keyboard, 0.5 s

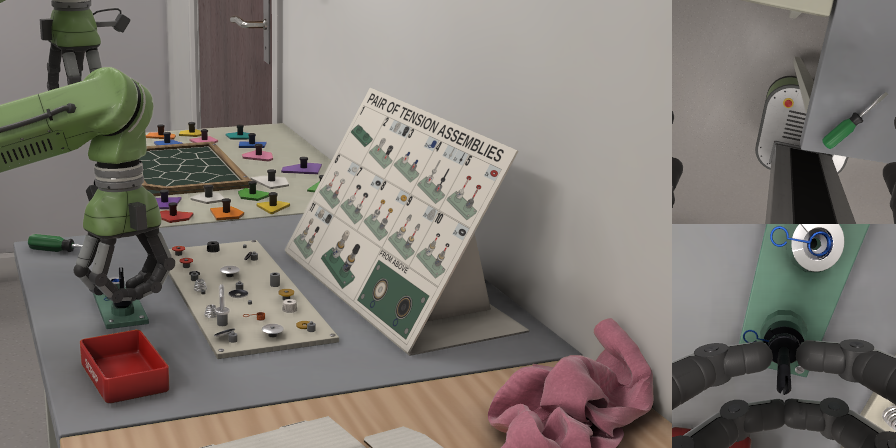R -259 553 1306, 4 100 -5, 79 0 61, 12, tips 18 -13 131, 18 15 131, -18 6 130, -18 -6 130. L -401 386 1689, 0 100 0, 48 0 -88, 126, tips 18 74 147, 18 -74 147, -18 -74 147, -18 74 147. Base. Camera 587, 1 32 95, 100 -2 0

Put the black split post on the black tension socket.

R> a13 r1 s3 e44 x12
